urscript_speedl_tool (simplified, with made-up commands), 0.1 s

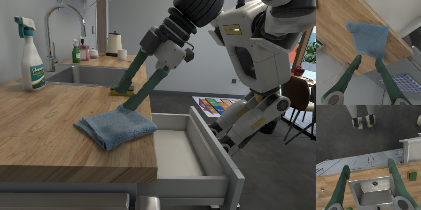R 151 -30 1185, 0 100 0, 8 0 -100, 124. L -61 143 441, -54 84 6, 47 36 -81, 47. Camera 1164, 3 34 94, 100 -8 0

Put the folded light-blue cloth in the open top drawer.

right: speedl(in_tool([0.000, 0.000, 0.000, 0.00, 0.00, 0.00]), a=5)
right: rq_move(0)
left: speedl(in_tool([-0.015, -0.039, -0.024, -0.38, -0.04, 0.21]), a=5)
left: rq_move(152)
